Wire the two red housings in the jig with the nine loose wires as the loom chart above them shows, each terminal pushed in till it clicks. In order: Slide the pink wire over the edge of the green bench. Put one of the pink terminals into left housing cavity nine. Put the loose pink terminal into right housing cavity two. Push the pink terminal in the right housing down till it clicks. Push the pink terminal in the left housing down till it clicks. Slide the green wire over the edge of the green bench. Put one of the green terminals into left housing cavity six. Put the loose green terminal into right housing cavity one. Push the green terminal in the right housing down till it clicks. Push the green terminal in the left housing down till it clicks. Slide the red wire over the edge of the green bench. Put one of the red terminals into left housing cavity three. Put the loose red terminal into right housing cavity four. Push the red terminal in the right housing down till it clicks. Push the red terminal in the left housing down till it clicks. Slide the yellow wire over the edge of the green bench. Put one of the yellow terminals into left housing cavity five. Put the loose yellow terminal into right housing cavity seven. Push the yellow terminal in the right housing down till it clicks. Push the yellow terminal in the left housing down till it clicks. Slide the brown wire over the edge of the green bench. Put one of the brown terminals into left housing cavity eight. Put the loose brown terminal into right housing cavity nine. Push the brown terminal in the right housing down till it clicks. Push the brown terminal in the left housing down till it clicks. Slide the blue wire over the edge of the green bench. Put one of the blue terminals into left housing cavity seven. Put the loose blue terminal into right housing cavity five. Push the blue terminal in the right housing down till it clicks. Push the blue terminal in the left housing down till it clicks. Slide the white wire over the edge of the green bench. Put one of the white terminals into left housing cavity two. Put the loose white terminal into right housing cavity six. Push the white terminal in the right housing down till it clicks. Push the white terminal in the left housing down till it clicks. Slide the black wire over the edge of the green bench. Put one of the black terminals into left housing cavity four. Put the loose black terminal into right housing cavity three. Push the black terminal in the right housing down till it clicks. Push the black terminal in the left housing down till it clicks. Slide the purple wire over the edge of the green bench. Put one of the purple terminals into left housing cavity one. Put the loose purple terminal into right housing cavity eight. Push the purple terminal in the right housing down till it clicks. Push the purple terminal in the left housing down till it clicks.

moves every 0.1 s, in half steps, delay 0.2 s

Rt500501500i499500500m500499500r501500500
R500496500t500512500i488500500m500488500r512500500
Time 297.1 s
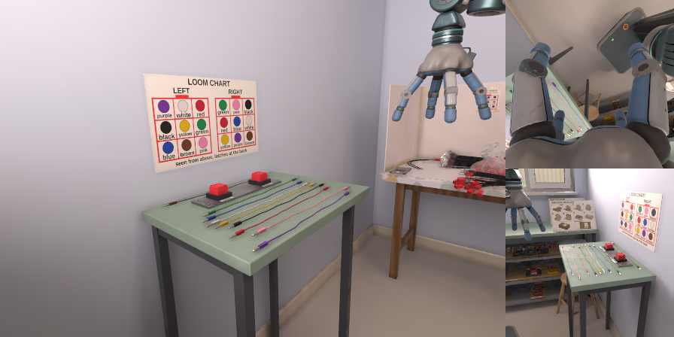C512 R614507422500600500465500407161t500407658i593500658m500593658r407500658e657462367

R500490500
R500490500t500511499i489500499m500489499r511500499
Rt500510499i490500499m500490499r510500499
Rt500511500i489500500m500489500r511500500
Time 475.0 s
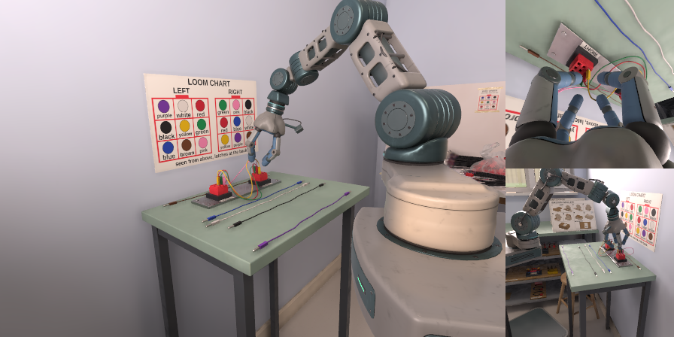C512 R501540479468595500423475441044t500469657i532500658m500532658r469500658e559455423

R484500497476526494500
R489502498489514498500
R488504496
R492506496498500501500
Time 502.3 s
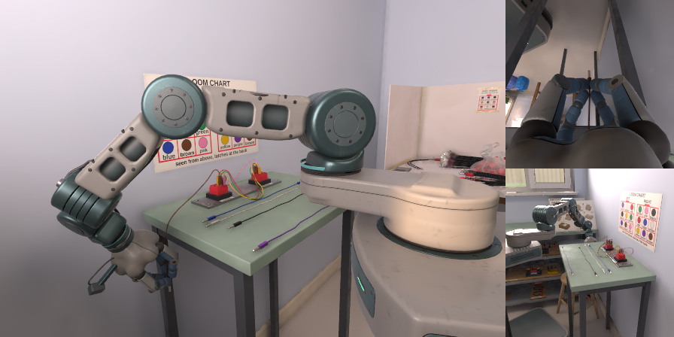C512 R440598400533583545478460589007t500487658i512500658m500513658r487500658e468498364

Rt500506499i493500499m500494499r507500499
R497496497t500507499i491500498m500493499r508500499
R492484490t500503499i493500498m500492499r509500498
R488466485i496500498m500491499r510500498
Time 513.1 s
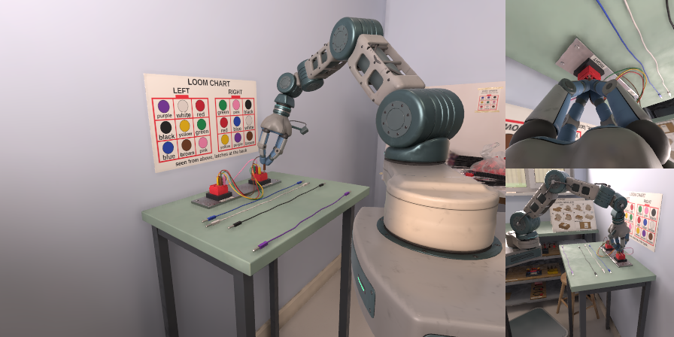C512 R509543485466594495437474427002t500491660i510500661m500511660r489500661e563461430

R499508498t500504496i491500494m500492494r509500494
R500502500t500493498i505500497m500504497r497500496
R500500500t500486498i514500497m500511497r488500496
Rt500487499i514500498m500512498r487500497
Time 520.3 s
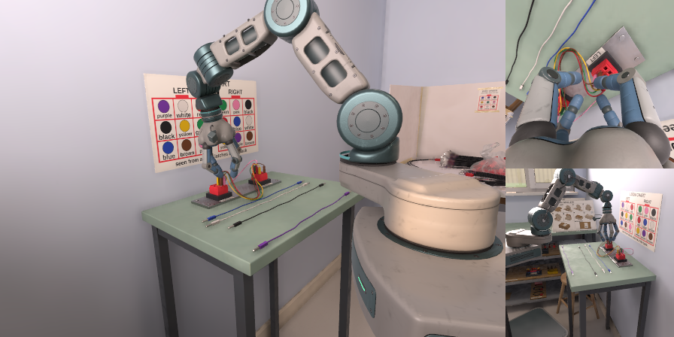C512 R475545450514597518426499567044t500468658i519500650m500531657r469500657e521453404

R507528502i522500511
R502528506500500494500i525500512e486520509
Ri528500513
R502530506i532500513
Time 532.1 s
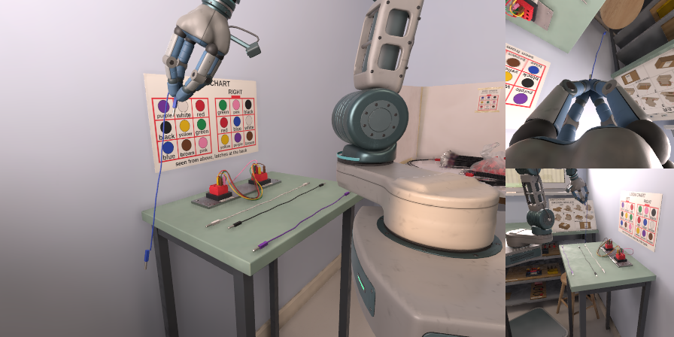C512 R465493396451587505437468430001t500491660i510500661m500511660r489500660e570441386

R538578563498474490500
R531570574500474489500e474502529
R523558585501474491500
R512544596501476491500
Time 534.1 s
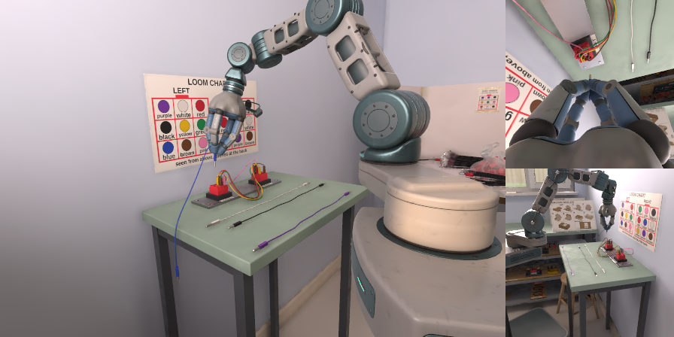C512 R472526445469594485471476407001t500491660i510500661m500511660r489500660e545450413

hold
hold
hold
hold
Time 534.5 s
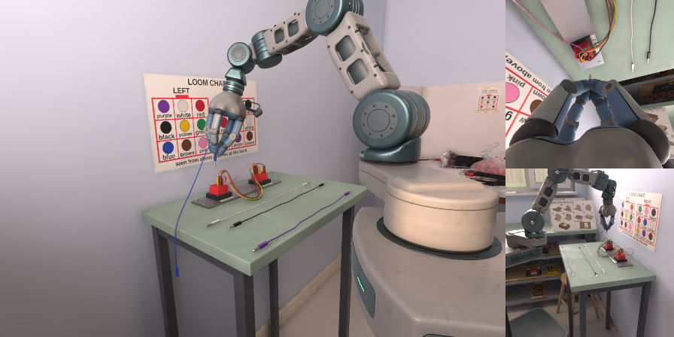C512 R472526445469594485471476407001t500491660i510500661m500511660r489500660e545450413

hold
R492506490518500485500
R488510479534502470500
R489512476530500476500
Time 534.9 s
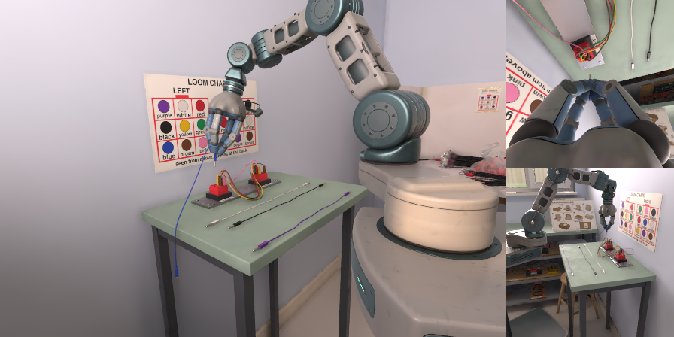C512 R472526446470595487470478407001t500491660i510500661m500511660r489500660e544449411

R498516490
R505530502
R501544502
R497546499
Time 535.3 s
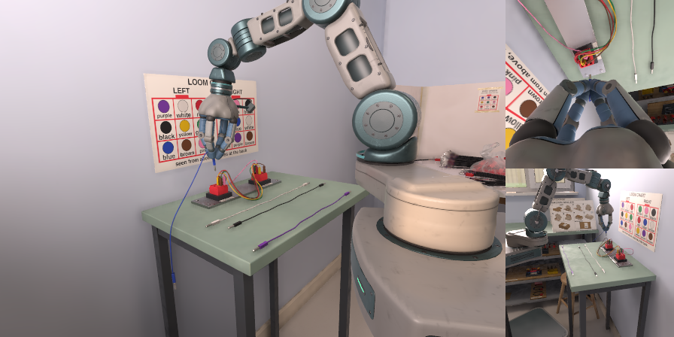C512 R471529443483598502469496405001t500491660i510500661m500511660r489500660e541448405

R501538502
R503528503
R503520503
R501518502
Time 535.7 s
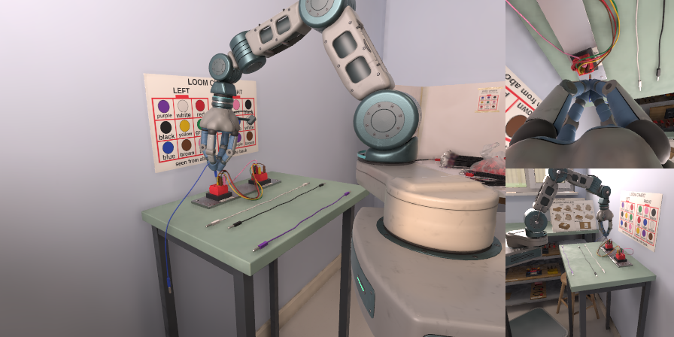C512 R471539443483599502469497405001t500491660i510500661m500511660r489500660e539449406

R501516502
R501510502
hold
hold
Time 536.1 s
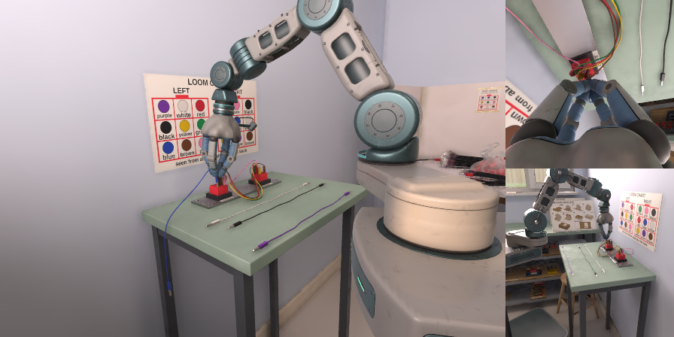C512 R471542444483599502469497405001t500491660i510500661m500511660r489500660e539450407

hold
hold
hold
hold
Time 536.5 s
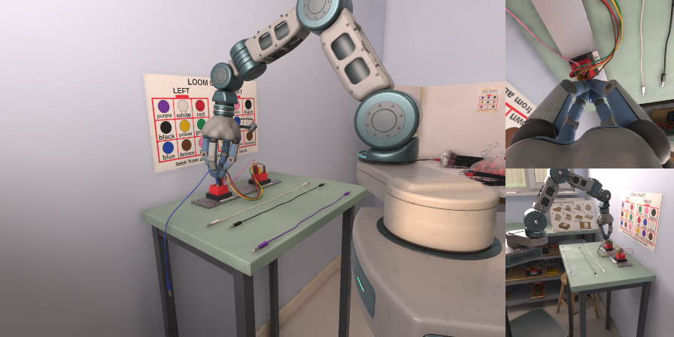C512 R471542444483599502469497405001t500491660i510500661m500511660r489500660e539450407

hold
R501504504
R502508506
R504512505
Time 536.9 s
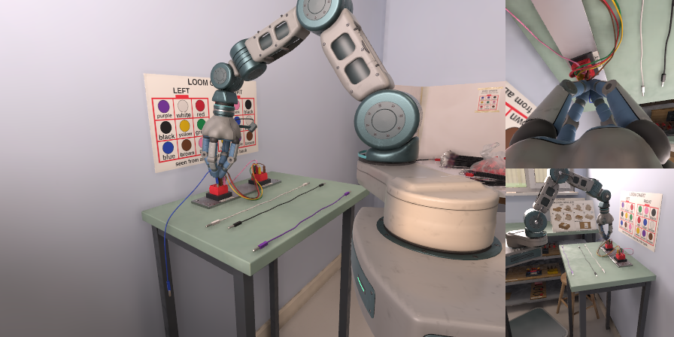C512 R471543444483599502469497405001t500491660i510500661m500511660r489500660e538450407

R503514503r513500493
Rt500505496i491500494m500493495r507500495
R503508501t500493498i503500496m500504497r496500497
R501506502499502498500t500486498i512500497m500511498r489500498
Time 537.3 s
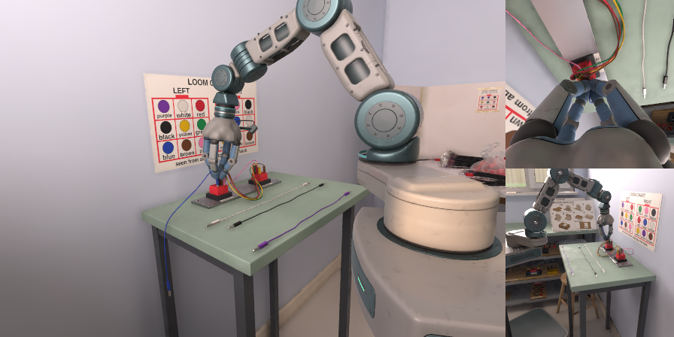C512 R472544445483598502469497405001t500492660i511500661m500511660r489500660e538450408

R503502501t500485499i512500497m500512498r488500498
R503500503t500484500m500511499r490500499
R504498505t500484502m500505500r495500500
Rt500485503r499500500
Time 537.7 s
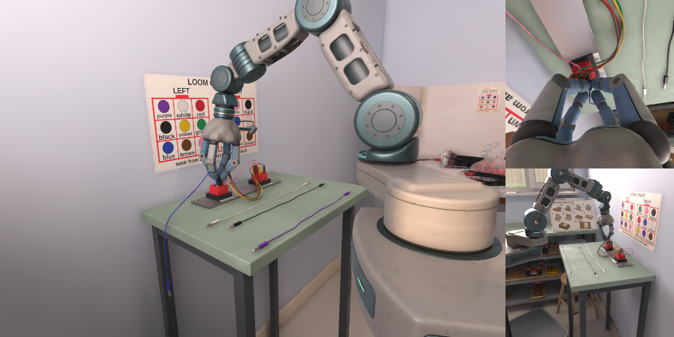C512 R471544444483599502469497405017t500485655i520500658m500521657r479500658e538451408

Rt500490502
Rt500493503m500499500
hold
Rt500495503
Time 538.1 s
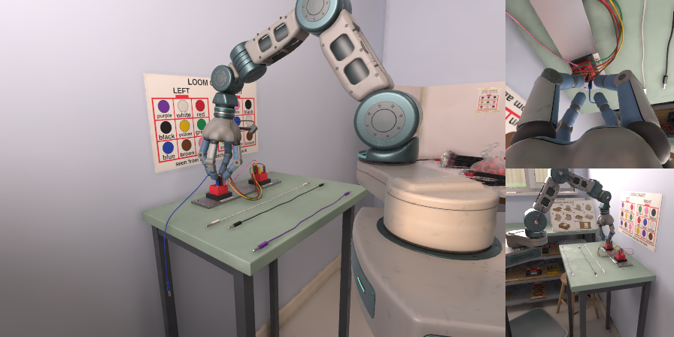C512 R471544444483599502469497405031t500474656i523500657m500524657r476500657e538451408

hold
Rt500496503
hold
Rt500496502
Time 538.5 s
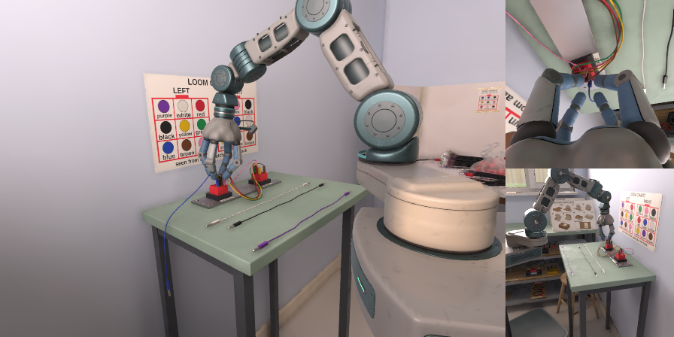C512 R472544444483599502469497405030t500474657i523500657m500523657r477500657e538451408

Rt500496502
hold
Rt500497501
hold
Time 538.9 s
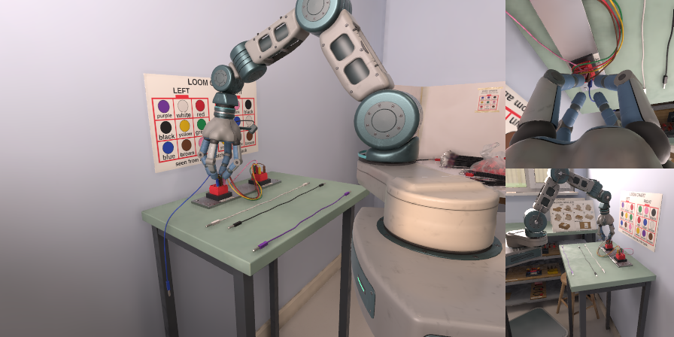C512 R472544445483599502469497405029t500475658i523500657m500523657r477500657e538450408

hold
Rt500497501
hold
hold
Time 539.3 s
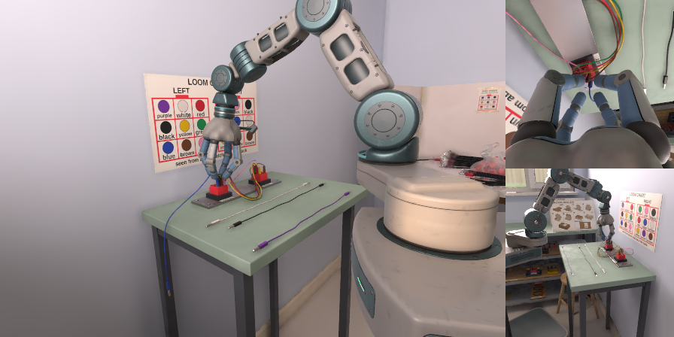C512 R472544445483599502469497405029t500476658i523500657m500523657r477500657e538451408

hold
R503482501t500497501
R502464499
R498444494499506503500t500499500
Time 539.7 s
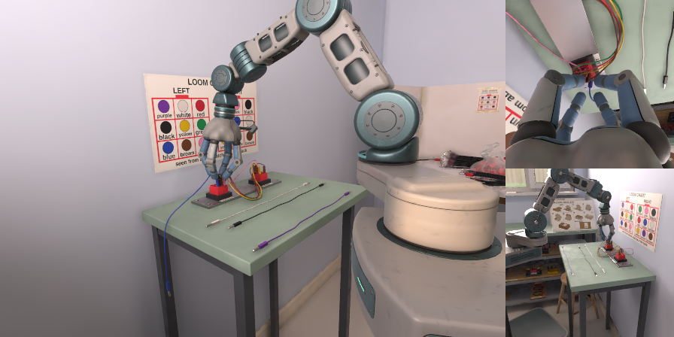C512 R472543445483599502469497405029t500476658i523500657m500523657r477500657e539450408

R492438484498516505500t500502499e522488485
R482452464495534510500t500503499e525486476
R476474447495554517500e524484468
R469490439494562519500e520482463
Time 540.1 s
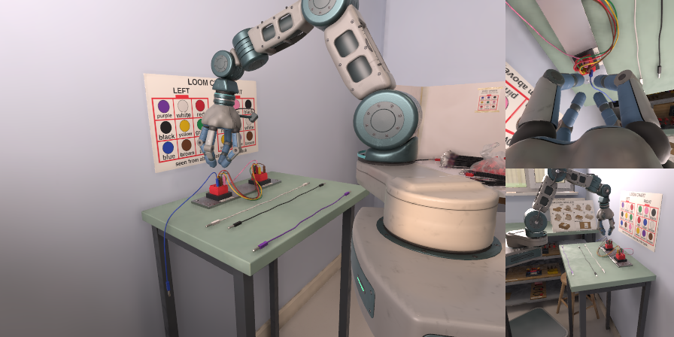C512 R471532443481598503460495408030t500474658i523500657m500523657r477500657e543447404

R469496439492564520500e517484464
R467502440494564519500
R465504440496564518500
R461508440497566516500
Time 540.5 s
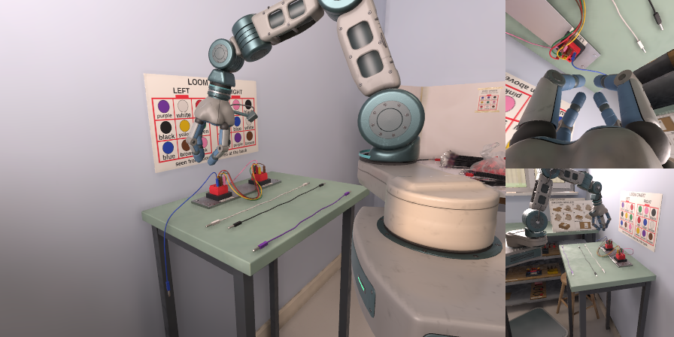C512 R464530430470595510425483436028t500476658i523500657m500523657r477500657e547444396

R459514441499566513500
R457520441502566510500
R458524443503566508500
R454528445504568505500
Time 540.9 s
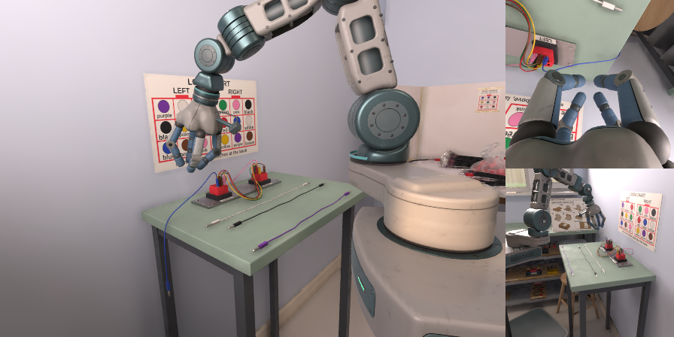C512 R455532418468591525406473478028t500476658i523500657m500523657r477500657e539443389

R453532447505568502500
R453538449505568502500
R454544451506568504500
R458554456507568502500e384562440
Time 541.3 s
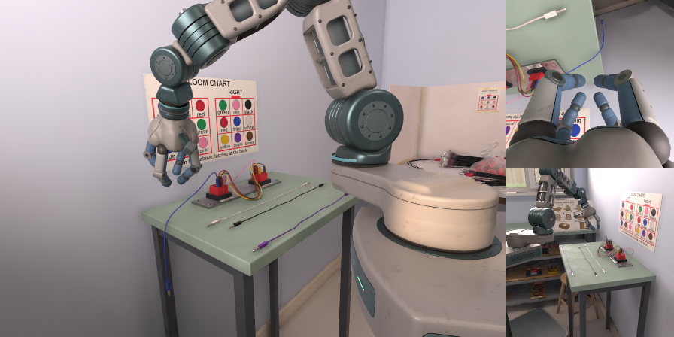C512 R446538407482590541408470525028t500476658i523500657m500523657r477500657e517449378

R461566459507566502500
R469580467507562502500
R476588475504556500500
R484594487504550500500
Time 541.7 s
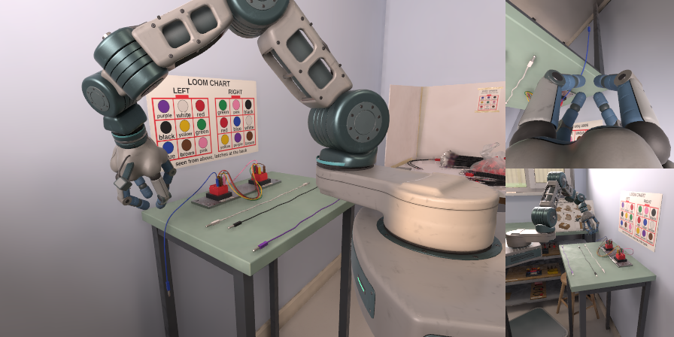C512 R437553397506587549436466569028t500476658i523500657m500523657r477500657e492463366

R492596495504544500500
R494598496504540499500
R494594496502538499500
R495576498503530501500
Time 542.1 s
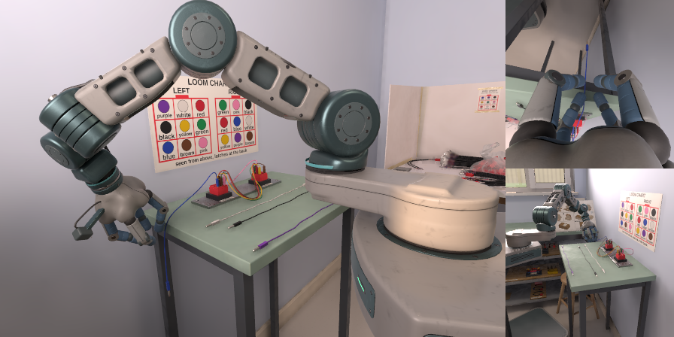C512 R435571395522586547460464584028t500476658i523500657m500523657r477500657e475481361

R497550499503520501500
R499524498500510500500
hold
hold
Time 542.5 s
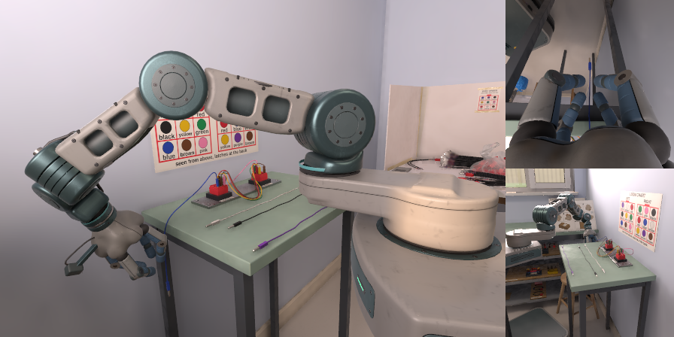C512 R435586394532584543478462590028t500476658i523500657m500523657r477500657e468492360

hold
R499514503
R500528506502500499500
R502542510
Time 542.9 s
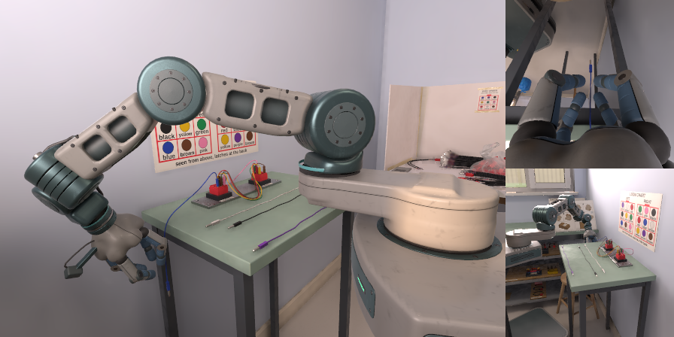C512 R435586394532585543478463590028t500476658i523500657m500523657r477500657e468493361

R502552512504498499500e496544501
R506550515
R510542515502498499500
R513528519
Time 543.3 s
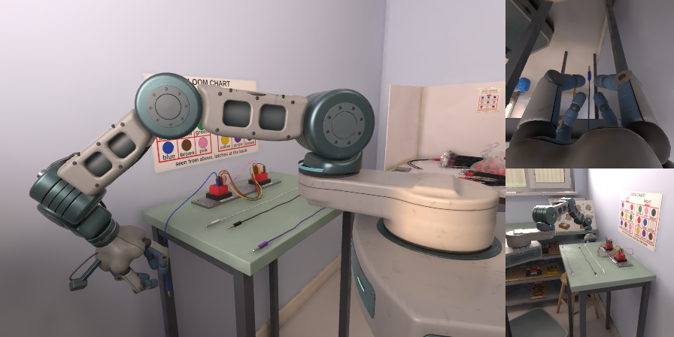C512 R435597396533583545477461589028t500476658i523500657m500523657r477500657e467501361

R516516520t500505500i495500500m500495500r505500500
R514508516500500500500
R510504511t500505500m500495500
Rt500505500i495500500m500495500r505500500
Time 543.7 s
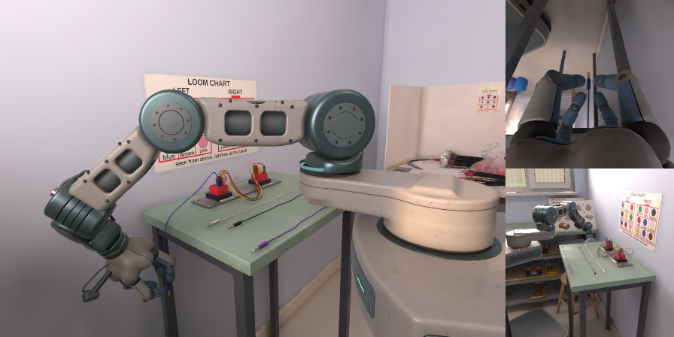C512 R438601400533583545477461589024t500479658i521500657m500521657r479500657e468503364

Rt500505500i495500500m500495500r505500500
Rt500505500i495500500m500495500r505500500
Rt500506500i495500500m500495500r505500500
Rt500506500i495500500m500495500r505500500
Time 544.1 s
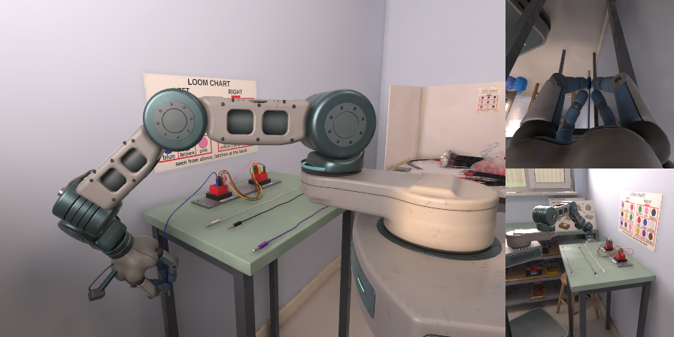C512 R439602401533583545477460589012t500485658i516500657m500516657r484500657e468503364

Rt500506500i495500500m500495500r505500500
Rt500507500i494500500m500494500r506500500
Rt500508499i493500499m500493499r507500499
Rt500509498i492500499m500492499r508500499
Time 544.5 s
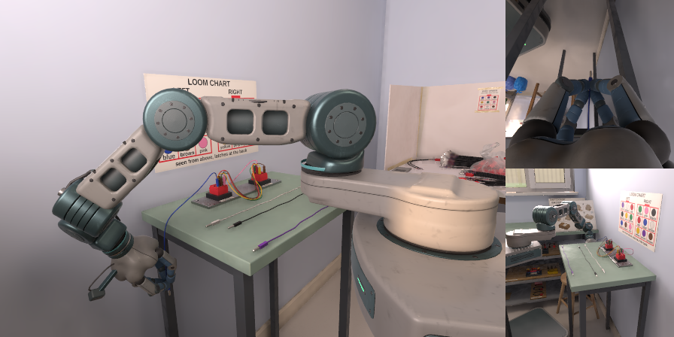C512 R439602401533583545477461589004t500489659i512500658m500512659r487500659e468503364

Ri491500498m500490498r510500498
Rt500507497m500491497r509500497
Rt500513493i486500492m500485492r515500492
Rt500515492i482500490m500482490r518500490
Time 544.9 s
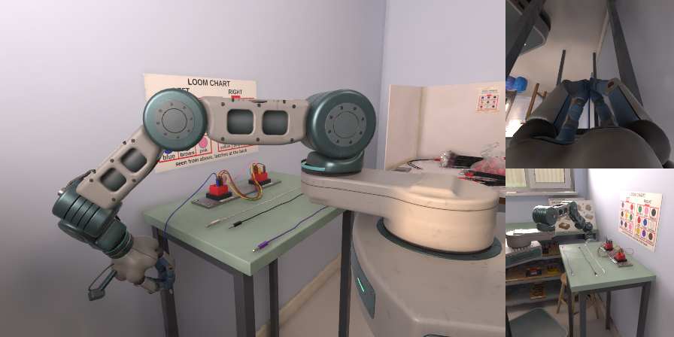C512 R439602401533583545477461589002t500491661i511500661m500511661r488500661e468503364

hold
Rt500513494i485500492m500485492r515500492
hold
hold
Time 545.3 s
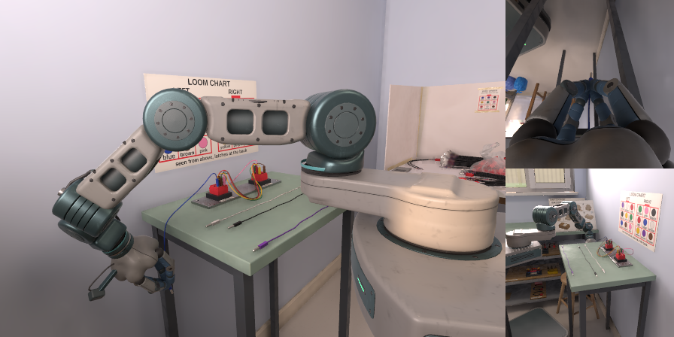C512 R439602401533583545477461589000t500491661i511500660m500510661r489500661e468503364

hold
hold
hold
hold
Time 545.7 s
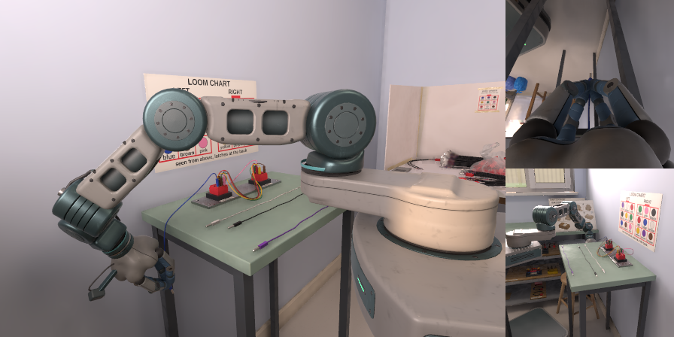C512 R439602401533583545477461589000t500491661i511500660m500510661r489500661e468503364

hold
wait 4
R493488494
R489472487
R487448481500496500500
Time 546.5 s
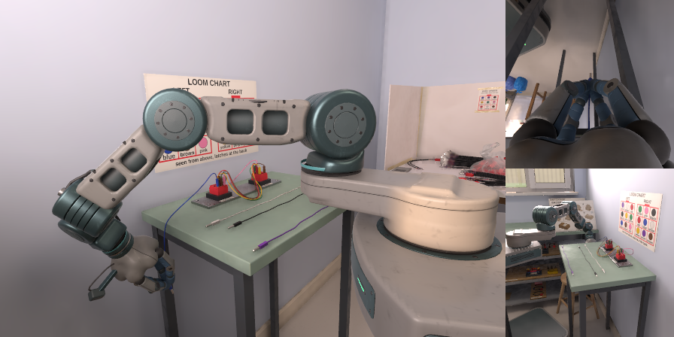C512 R439601400533583545477461589000t500491661i511500660m500510661r489500661e468502364

R489424483500492500500
R498404488498486501500
R506392493498482501500
R509386495498480501500
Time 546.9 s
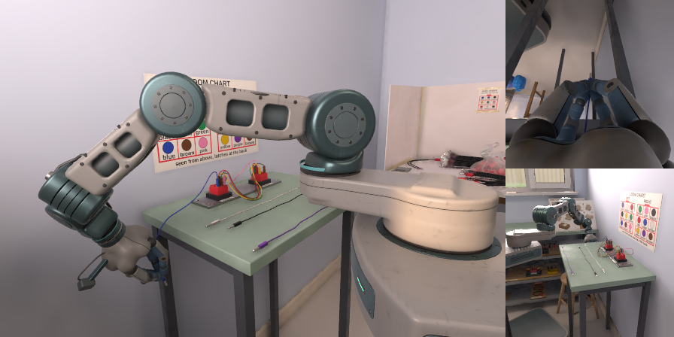C512 R436588397530583546473461588000t500491661i511500660m500510661r489500661e471490362

R508386493499480498500e545424496
R513388495499478498500
R522390501497476499500
R538394511497470499500
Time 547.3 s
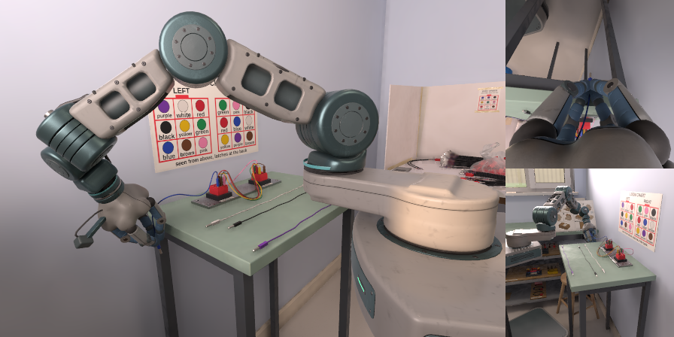C512 R438564396522584549460462583000t500491661i511500660m500510661r489500661e481472362

R555402522497462499500
R576416532497454499500
R589428540497450499500
R593438544497448497500
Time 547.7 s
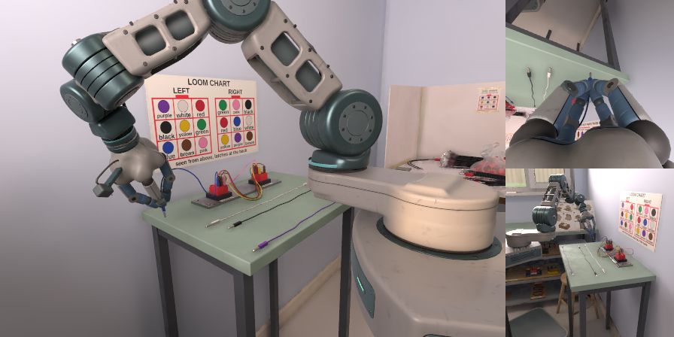C512 R447542399509585551440463571000t500491661i511500660m500510661r489500661e504453369

R594444546497446497500
R594446546497446497500
R596446546497448497500
R593448544497448497500
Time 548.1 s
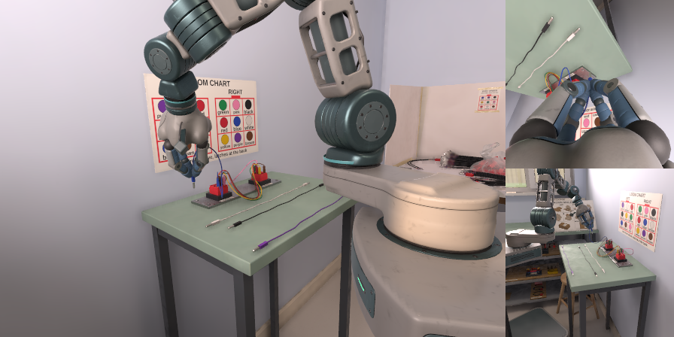C512 R467529408489586549416465542000t500491661i511500660m500510661r489500661e539442382

R590448548497446497500
R590450554495446498500
R587454562494446496500
R579460571496446495500
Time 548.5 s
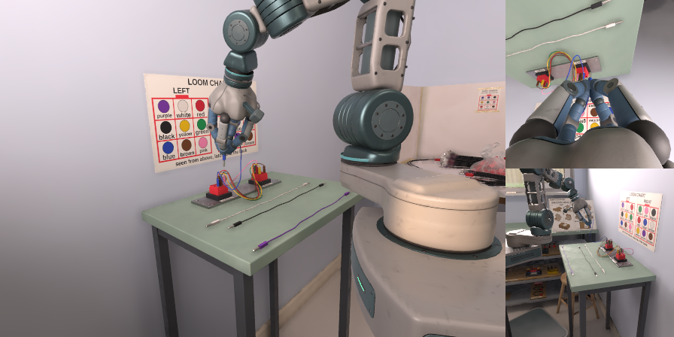C512 R486518418472588539406467506000t500491661i511500660m500510661r489500661e576442388

R572466580496446495500
R562476592496448495500
R551486603496452495500
R535502611496456495500
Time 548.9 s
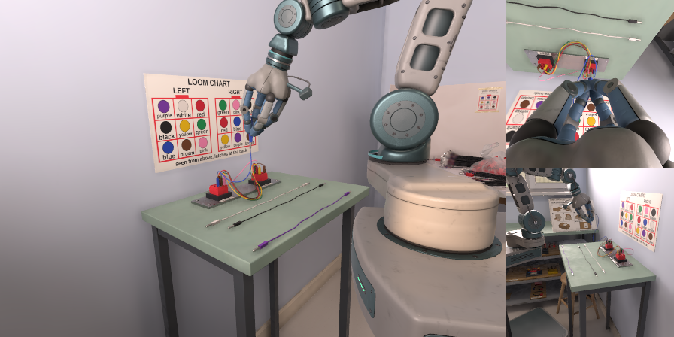C512 R503510433462590523410470470000t500492661i511500660m500510661r489500661e586442379

R523512613498462494500t500514493i483500491m500484491r517500491e452506601
R510520614498466494500t500514492i482500490m500483490r518500490e455520615
R502526610500468494500t500513493i484500492m500484492r516500492e453534622
R496528610500470494500i485500492m500485492r515500492
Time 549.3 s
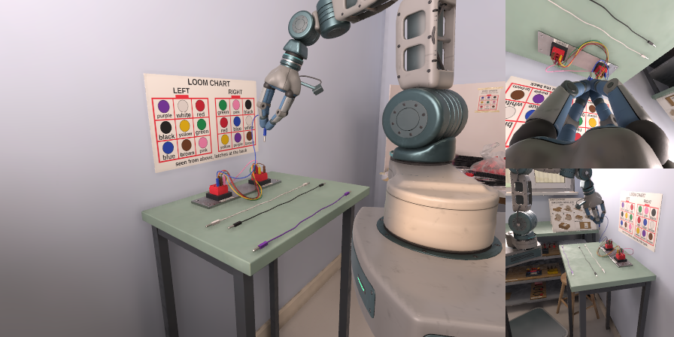C512 R510510457462592509422473444000t500492661i511500660m500510660r489500661e576443399

R492530605500472494500
R482534579500480496500i484500492m500484492r516500492
R469538548499488498500t500514493i483500491m500483491r517500491
R465528521t500515492i482500490m500482490r518500490
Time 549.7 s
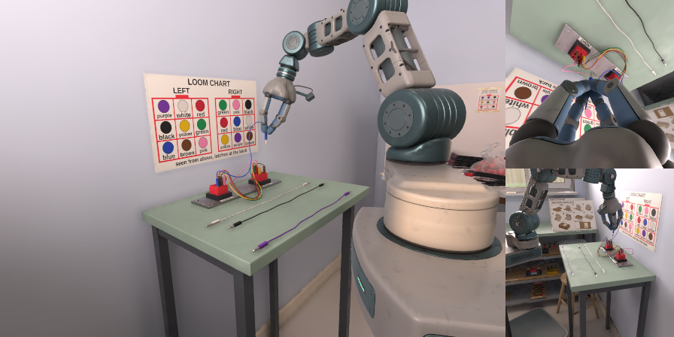C512 R509518481466594499436476427000t500492661i511500660m500510660r489500661e565454424

R472520510i480500489m500481489r520500489
R484508504t500516492m500480489
Rt500512493i485500492m500485492r515500492
hold
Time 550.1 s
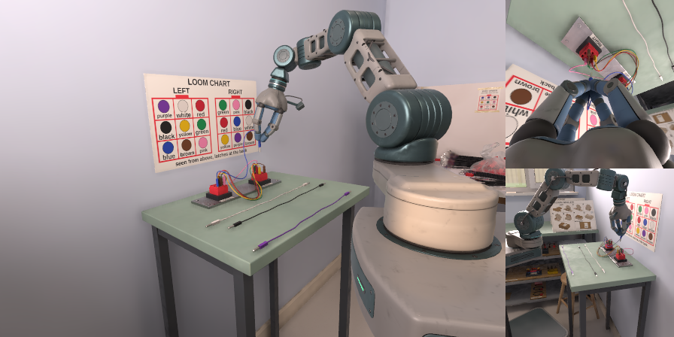C512 R504523484466594497437475426000t500492661i511500660m500510660r489500660e561457429

hold
Rt500513494i484500492m500484492r516500492
Rt500514493i483500491m500483491r517500491
Rt500515492i482500490m500482490r519500490
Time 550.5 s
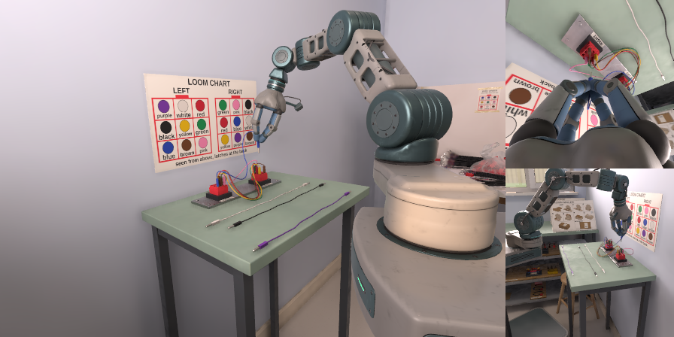C512 R504523484466594498437476426000t500491660i511500660m500510660r489500660e561457428

Rt500516492i480500489m500481489r520500489
Rt500516491i479500488m500479488r521500488
Rt500514493i482500491m500483491r518500491
Rt500512494i485500493m500486493r515500493
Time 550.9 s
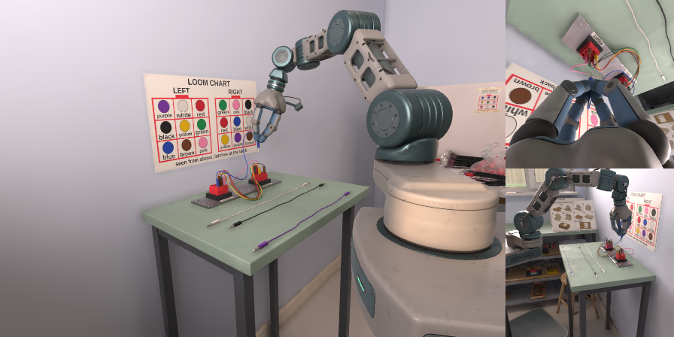C512 R504523484466594498437476426000t500492661i511500660m500510660r489500660e561457428

Rr515500492
Ri485500492m500485492
Rt500514493i483500491m500483491r517500491
Rt500515492i482500490m500482490r518500490
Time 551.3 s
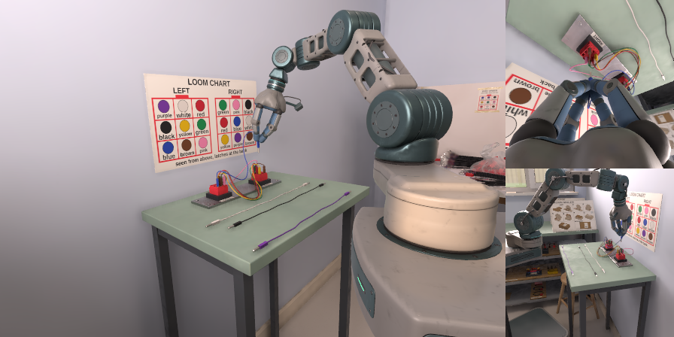C512 R504522484466594498437476426000t500491661i511500661m500510661r489500661e561457428

Ri481500489m500481489r519500489
Rt500516491i480500488m500480488r521500488
Rt500513493i484500491m500484491r516500491
Rt500512494i485500493m500486493r515500493
